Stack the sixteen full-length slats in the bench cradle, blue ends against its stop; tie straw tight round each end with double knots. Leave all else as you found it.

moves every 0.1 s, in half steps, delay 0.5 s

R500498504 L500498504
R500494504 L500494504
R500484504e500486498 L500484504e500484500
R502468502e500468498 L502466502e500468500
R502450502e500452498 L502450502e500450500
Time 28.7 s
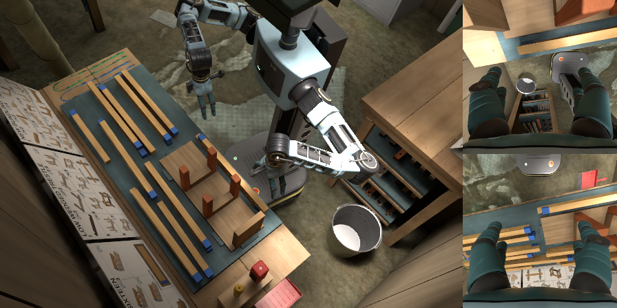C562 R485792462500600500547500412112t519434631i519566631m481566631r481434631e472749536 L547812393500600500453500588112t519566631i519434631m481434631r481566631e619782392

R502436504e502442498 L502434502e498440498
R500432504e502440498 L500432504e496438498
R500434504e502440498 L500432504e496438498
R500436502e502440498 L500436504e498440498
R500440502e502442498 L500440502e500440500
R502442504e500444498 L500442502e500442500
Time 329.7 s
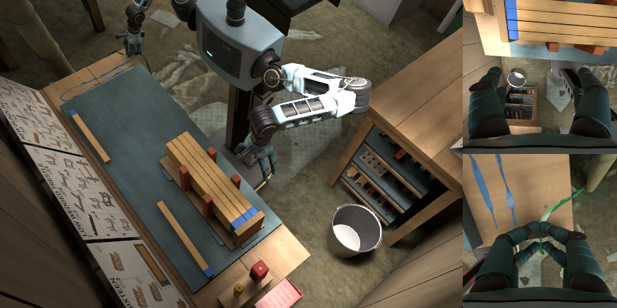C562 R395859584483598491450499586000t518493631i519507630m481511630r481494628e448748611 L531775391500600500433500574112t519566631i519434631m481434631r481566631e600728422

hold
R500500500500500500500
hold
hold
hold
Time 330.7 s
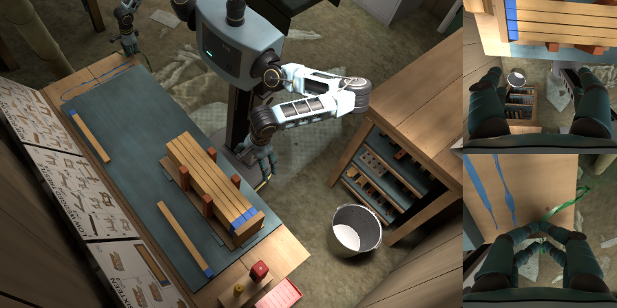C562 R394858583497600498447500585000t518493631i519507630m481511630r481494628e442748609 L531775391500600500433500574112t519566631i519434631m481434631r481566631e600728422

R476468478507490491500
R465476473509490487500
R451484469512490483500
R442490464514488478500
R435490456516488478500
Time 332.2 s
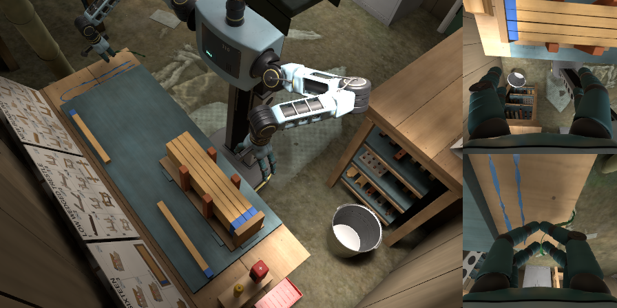C562 R371849564522596517428504569000t518493631i519507630m481511630r481494628e417758592 L531775391500600500433500574112t519566631i519434631m481434631r481566631e600728422

hold
hold
hold
hold
hold
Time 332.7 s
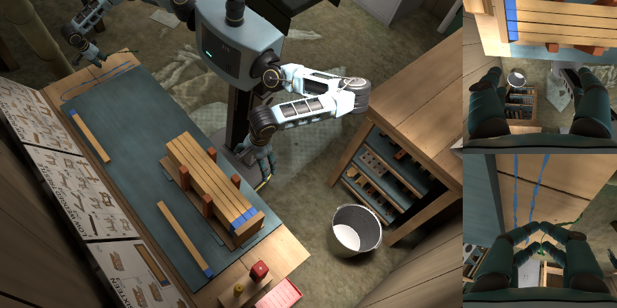C562 R365846555527594521420509559000t518493631i519507630m481511630r481494628e409762581 L530775391500600500433500574112t519566631i519434631m481434631r481566631e600728422

hold
R504498502
hold
R502498502
hold
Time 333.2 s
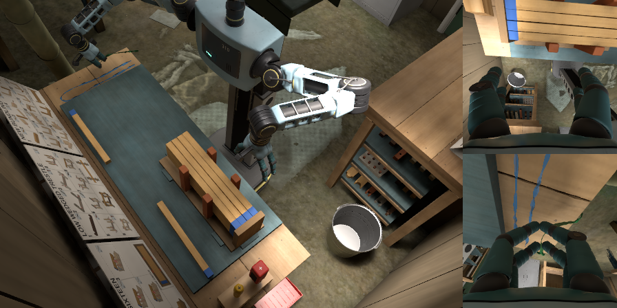C562 R365846555526594522420509559000t518493631i519507630m481511630r481494628e409762580 L531775391500600500433500574112t519566631i519434631m481434631r481566631e600728422

hold
hold
hold
hold
hold
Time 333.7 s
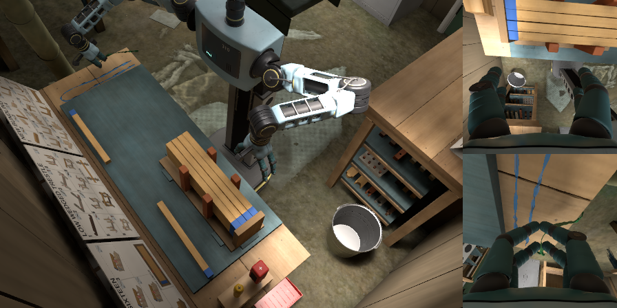C562 R365846555526594522420509559000t518493631i519507630m481511630r481494628e409762581 L531775391500600500433500574112t519566631i519434631m481434631r481566631e600728422

hold
hold
hold
hold
hold
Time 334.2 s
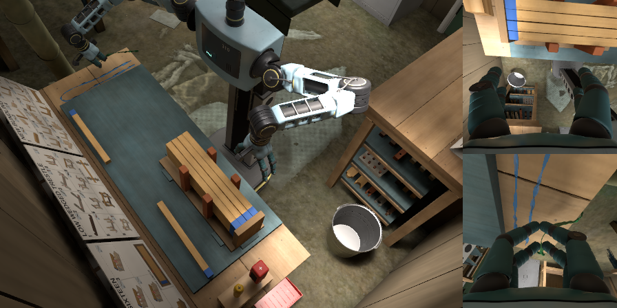C562 R365846555526594522420509559000t518493631i519507630m481511630r481494628e409762581 L531775391500600500433500574112t519566631i519434631m481434631r481566631e600728422

R502498500
R506494477494494499500
R518478420479478494500
R541446331455454489500
R580398244428424481500
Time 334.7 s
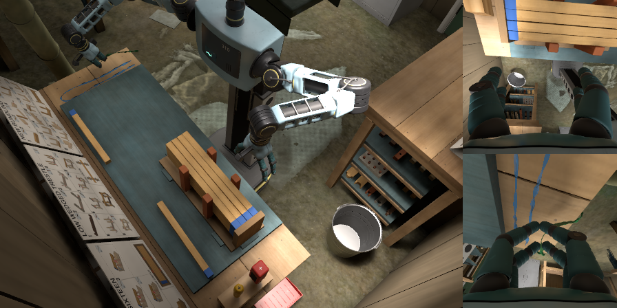C562 R365846555526594522420509559000t518493631i519507630m481511630r481494628e409762581 L531775391500600500433500574112t519566631i519434631m481434631r481566631e600728422

R632338185405392478500
R694278176389362477500
R751232219382342482500e476496442
R787214300382332490500e478498438
R793230393391334497500e482506442
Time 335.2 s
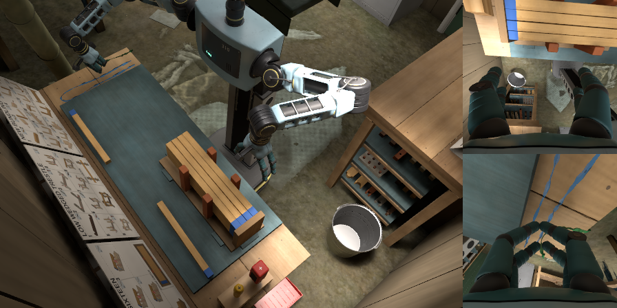C562 R368842539527595512413519545000t518493631i519507630m481511630r481494628e408762579 L530775391500600500433500574112t519566631i519434631m481434631r481566631e600728422

R765274473406350504500e485504453
R714332524424374508500e490502459
R649394541446408508500e493504473
R588442533468444503500
R542474520
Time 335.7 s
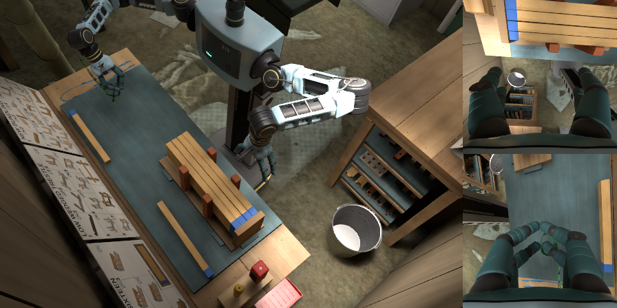C562 R410796482545587478427522436000t518493631i519507630m481511630r481494628e403760569 L531775391500600500433500574112t519566631i519434631m481434631r481566631e600728422

hold
hold
hold
hold
hold
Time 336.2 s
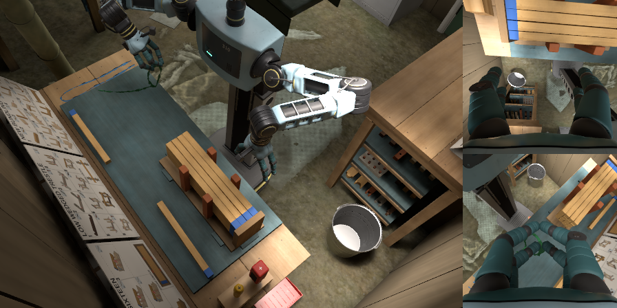C562 R445768484555580479488483402000t518493631i519507630m481511630r481494628e401760561 L531775391500600500433500574112t519566631i519434631m481434631r481566631e600728422

hold
hold
R524510502501488508500
R554520498502472518500
R598538496503450532500
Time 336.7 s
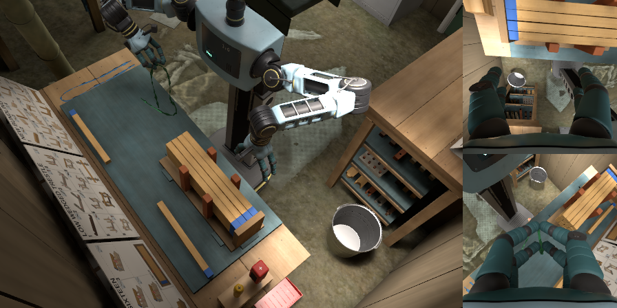C562 R447768484557580480490482402000t518493631i519507630m481511630r481494628e401761561 L531775391500600500433500574112t519566631i519434631m481434631r481566631e600728422

R634550492505432544500
R656560494505418552500
R660562496506414554500
R640554498503426548500
R609544503502442538500e567450350
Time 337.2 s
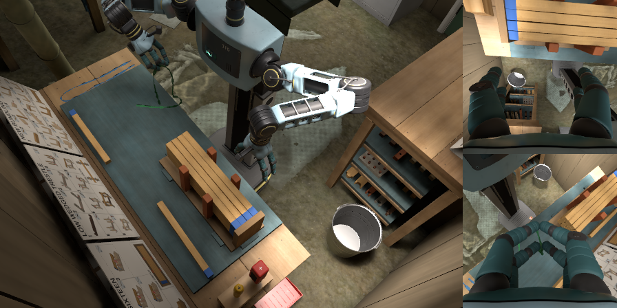C562 R451770484554583485500482402000t518493631i519507630m481511630r481494628e401761558 L531775391500600500433500574112t519566631i519434631m481434631r481566631e600728422

R567528505500466522500e546460415
Re524472461
hold
R500500504500498500500
hold
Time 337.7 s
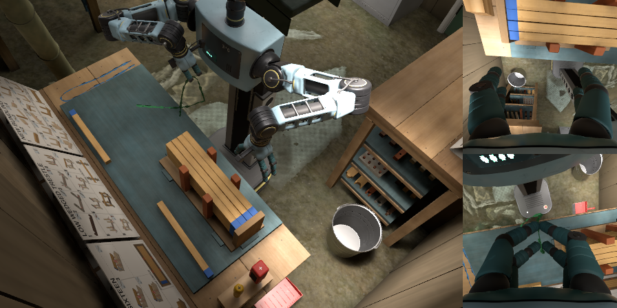C562 R479781483524596511553496415000t518493631i519507630m481511630r481494628e405758519 L531775390500600500433500574112t519566631i519434631m481434631r481566631e600728422

hold
hold
hold
hold
hold
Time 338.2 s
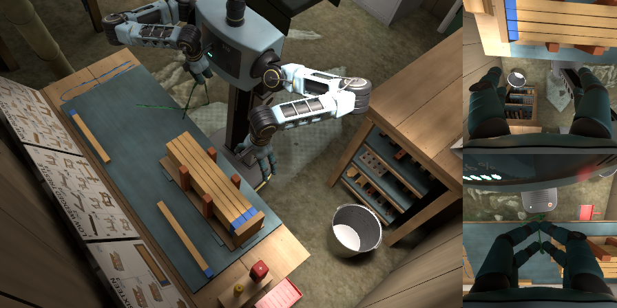C562 R485784483516598513562500422000t518493631i519507630m481511630r481494628e410752508 L531775391500600500433500574112t519566631i519434631m481434631r481566631e600728422

hold
hold
hold
hold
hold
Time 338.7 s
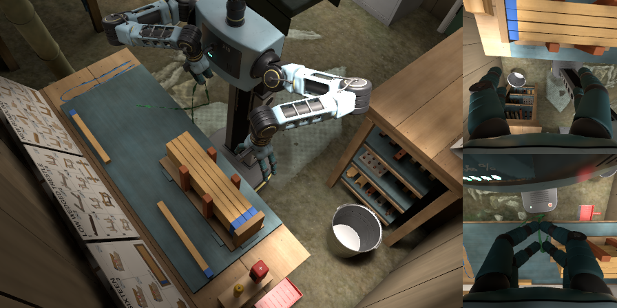C562 R485784483516598513563500422000t518493631i519507630m481511630r481494628e411752508 L531775391500600500433500574112t519566631i519434631m481434631r481566631e600728422

hold
hold
hold
hold
hold
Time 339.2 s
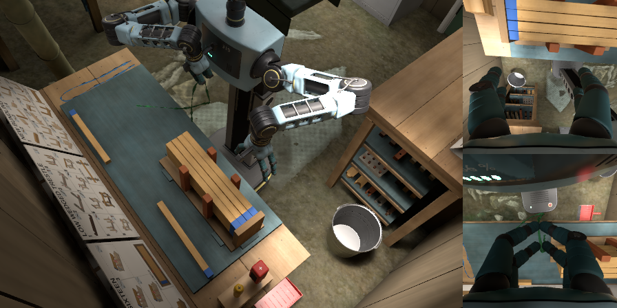C562 R485784483516598514563500422000t518493631i519507630m481511630r481494628e411752508 L531775391500600500433500574112t519566631i519434631m481434631r481566631e600728422

hold
hold
hold
hold
R500498502 L500496504
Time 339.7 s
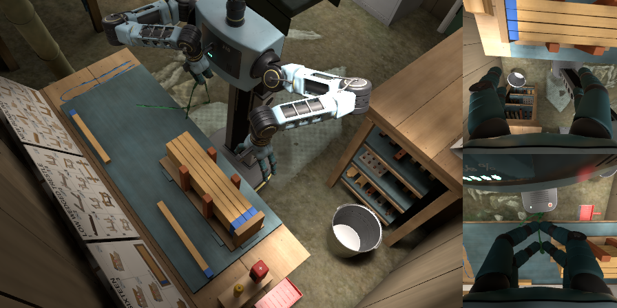C562 R485784483516598514563500422000t518493631i519507630m481511630r481494628e411752508 L531775391500600500433500574112t519566631i519434631m481434631r481566631e600728422

R500488502e500488500 L500486504e498488500
R500470504e500472500 L500470504e498472500
R500452504e500456500 L500452504e498456498
R500442504e500446500 L500440504e498446498
R500440504e500442500 L500438504e498444498
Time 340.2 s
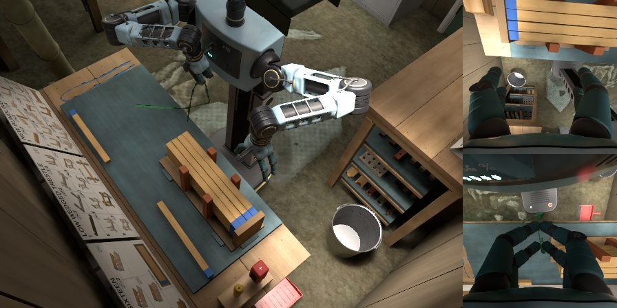C562 R485784483516598514563500422000t518493631i519507630m481511630r481494628e411752508 L531775391500600500433500574112t519566631i519434631m481434631r481566631e600728422

R500450504e498448502 L500448504e500446498
R500466504e498464502 L500466504e500460498
hold
hold
hold
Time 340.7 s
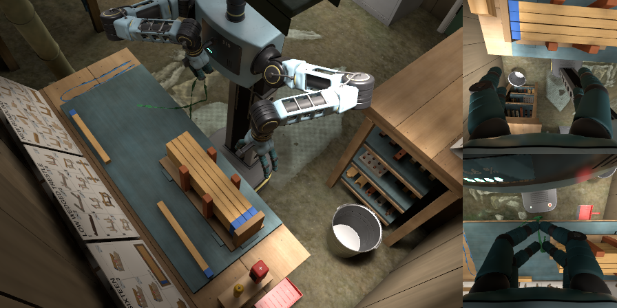C562 R485776483516598513562500422000t518493631i519507630m481511630r481494628e411746508 L531768391500600500433500574112t519566631i519434631m481434631r481566631e600722423

hold
hold
hold
hold
B501503500
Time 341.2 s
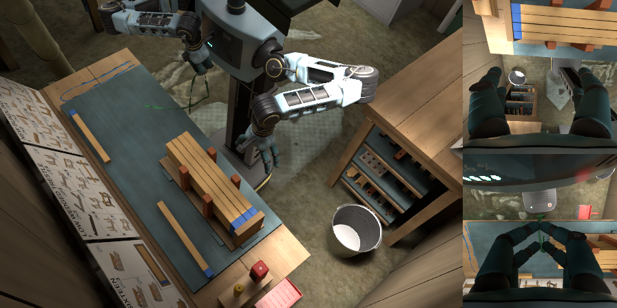C562 R485771483516598514563500422000t518493631i519507630m481511630r481494628e411740508 L531762391500600500433500574112t519566631i519434631m481434631r481566631e600715422

B502510502
R500500500 B503519504
B504527505
B506534506
B507541507
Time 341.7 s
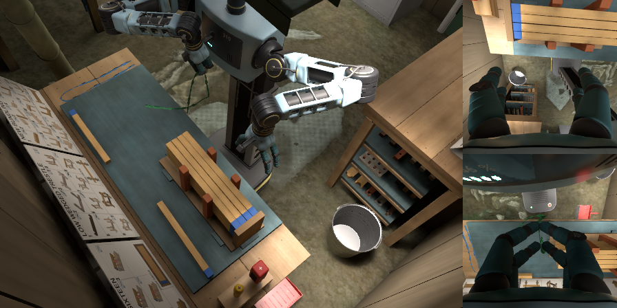C562 R485771483516598513563500422000t518493631i519507630m481511630r481494628e411739508 L531762391500600500433500574112t519566631i519434631m481434631r481566631e600715423

B508548508
B509553509
B510556511
B510558511
B510560511
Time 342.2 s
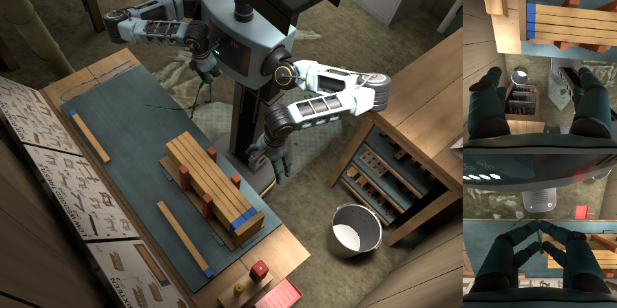C562 R493771472516598514564500423000t518493631i519507630m481511630r481494628e417740498 L541762380500600500432500573112t519566631i519434631m481434631r481566631e608715414

B510560511
L500498504 B510559511
B510556510
B509553509
B508548509
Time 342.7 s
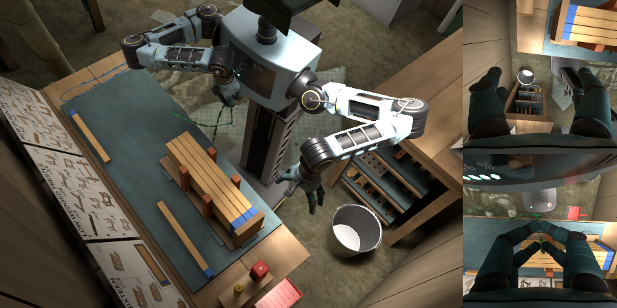C562 R512771446515598514567500425000t518493631i519507630m481511630r481494628e435740470 L563762356500600500429500571112t519566631i519434631m481434631r481566631e628715394

B507542508
B506535506
B505528505
B504520504
B502512502
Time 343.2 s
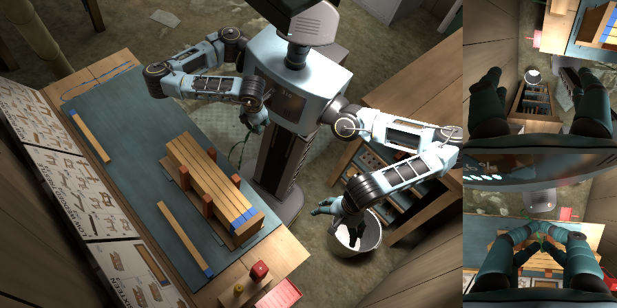C562 R533771421515598515569501428000t518493631i519507630m481511630r481494628e455740442 L587763333500600500427500568112t519566631i519434631m481434631r481566631e651715373

hold
hold
hold
hold
hold
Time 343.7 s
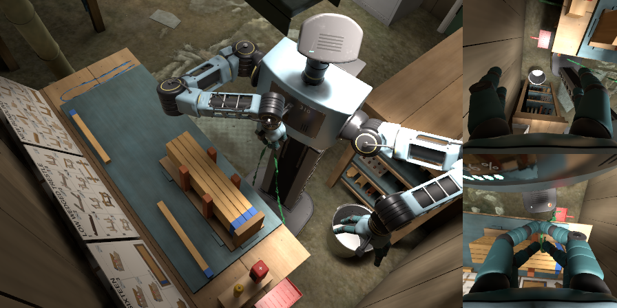C562 R545771408514598515571501429000t518493631i519507630m481511630r481494628e467740425 L601763321500600500425500566112t519566631i519434631m481434631r481566631e666715361

hold
hold
hold
hold
hold
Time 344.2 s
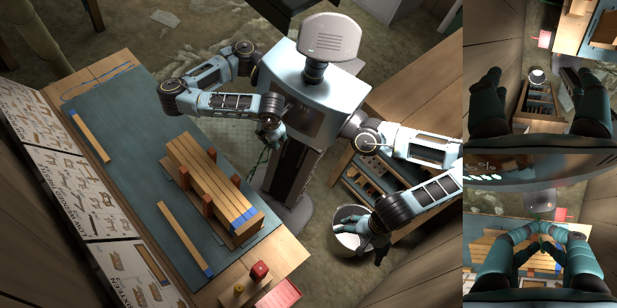C562 R544771408515598515571500429000t518493631i519507630m481511630r481494628e468739425 L600762322500600500425500566112t519566631i519434631m481434631r481566631e666715361

hold
hold
hold
hold
hold
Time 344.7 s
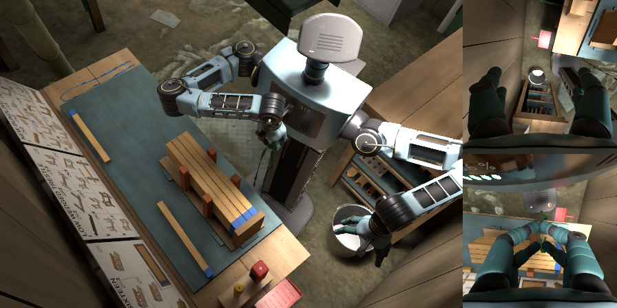C562 R544771408515598515571500429000t518493631i519507630m481511630r481494628e468740425 L600762322500600500425500566112t519566631i519434631m481434631r481566631e666715361

hold
hold
hold
hold
hold
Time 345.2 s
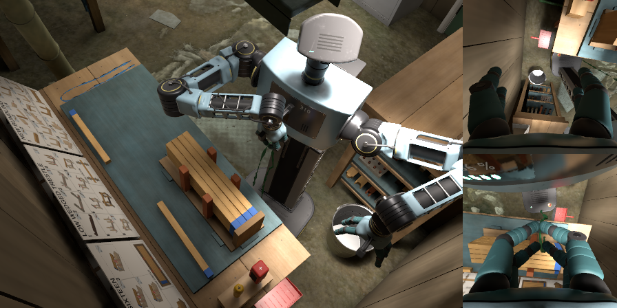C562 R544771408515598515571500429000t518493631i519507630m481511630r481494628e468740425 L600762321500600500425500566112t519566631i519434631m481434631r481566631e666715361

hold
hold
hold
hold
hold
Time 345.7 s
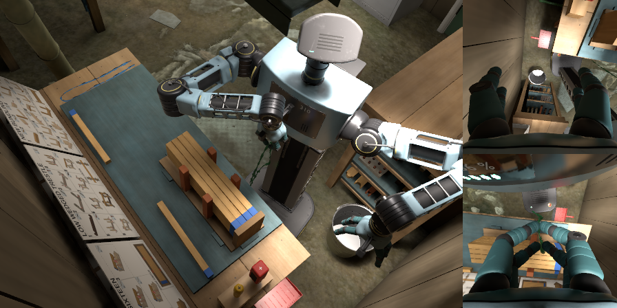C562 R544771408515598515571500429000t518493631i519507630m481511630r481494628e468740425 L600762321500600500425500566112t519566631i519434631m481434631r481566631e666715361

hold
hold
hold
hold
hold
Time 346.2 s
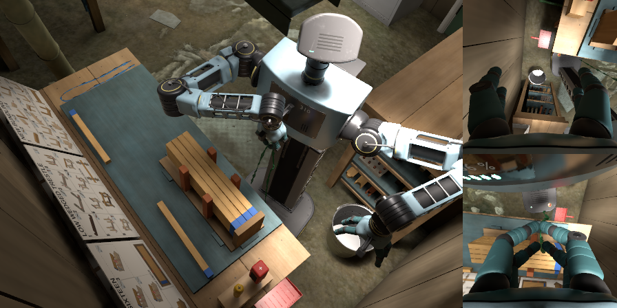C562 R544771408515598515571500429000t518493631i519507630m481511630r481494628e468740425 L600762322500600500425500566112t519566631i519434631m481434631r481566631e666715361

hold
hold
hold
hold
hold
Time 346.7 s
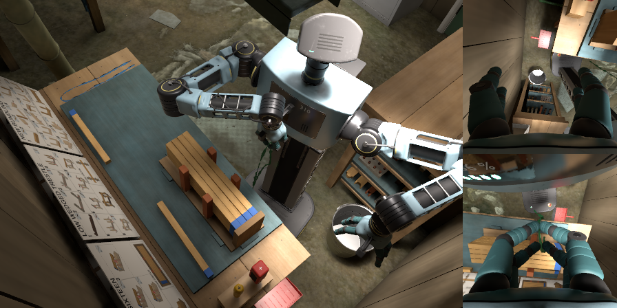C562 R544771408515598515571500429000t518493631i519507630m481511630r481494628e468740425 L600762322500600500425500566112t519566631i519434631m481434631r481566631e666715361

hold
hold
hold
hold
hold
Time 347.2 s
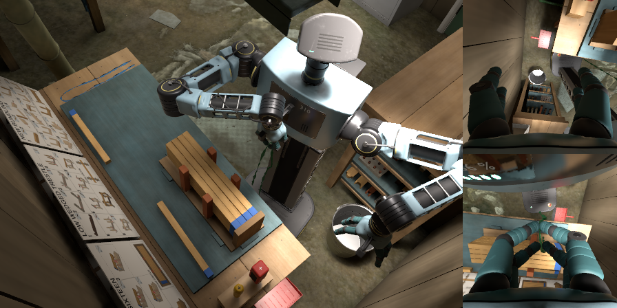C562 R544771408515598515571500429000t518493631i519507630m481511630r481494628e468740425 L600762322500600500425500566112t519566631i519434631m481434631r481566631e666715361

hold
hold
hold
hold
hold
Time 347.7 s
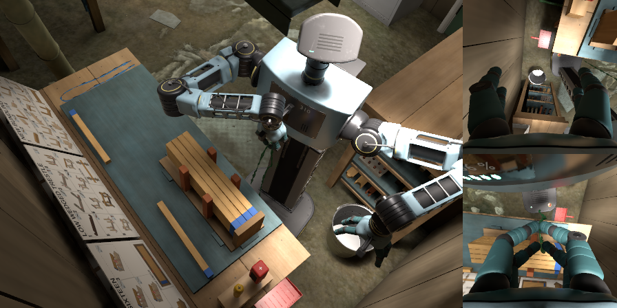C562 R544771408515598515571500429000t518493631i519507630m481511630r481494628e468740425 L600762322500600500425500566112t519566631i519434631m481434631r481566631e666715361

hold
hold
hold
hold
hold
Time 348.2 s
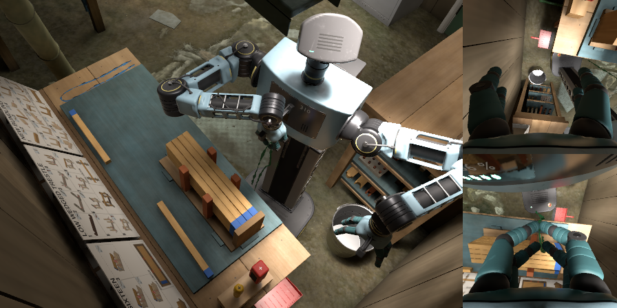C562 R544771408515598515571500429000t518493631i519507630m481511630r481494628e468740425 L600762322500600500425500566112t519566631i519434631m481434631r481566631e666715361

hold
hold
hold
hold
hold
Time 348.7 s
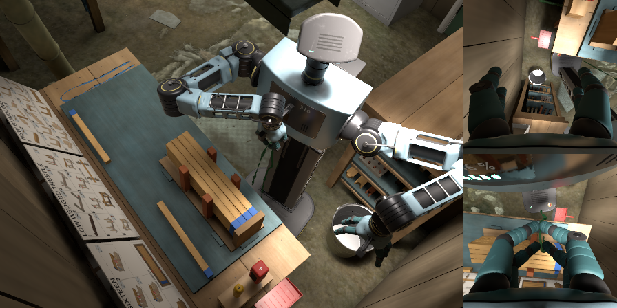C562 R544771408515598515571500429000t518493631i519507630m481511630r481494628e468740425 L600762322500600500425500566112t519566631i519434631m481434631r481566631e666715361

hold
hold
hold
hold
hold
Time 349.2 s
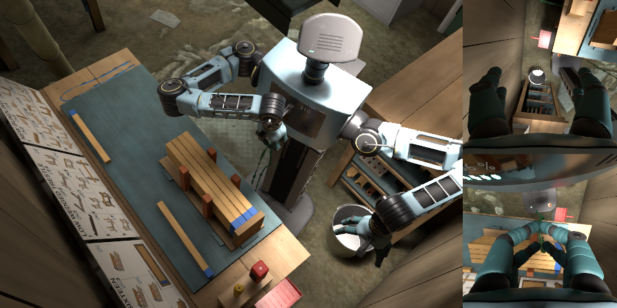C562 R544771408515598515571500429000t518493631i519507630m481511630r481494628e468740425 L600762322500600500425500566112t519566631i519434631m481434631r481566631e666715361

hold
hold
hold
hold
hold
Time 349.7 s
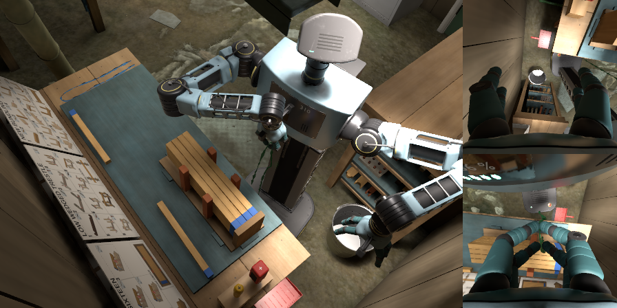C562 R544771408515598515571500429000t518493631i519507630m481511630r481494628e468740425 L600762322500600500425500566112t519566631i519434631m481434631r481566631e666715361

hold
hold
hold
hold
hold
